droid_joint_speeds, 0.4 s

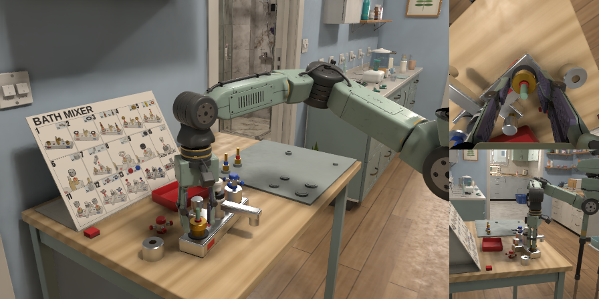R joints 33 109 -92 96 109 -86 109, 729 144 74, 0 0 -100, 73 68 0, 46. Torso joints 602. Base. Camera 404 788 495, 35 -87 -34, -93 -38 0

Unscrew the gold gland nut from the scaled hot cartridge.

[0.00, -0.11, 0.10, 0.00, -0.10, -0.11, -0.66, 0.76, -0.002, 0.000, 0.000, 0.000]
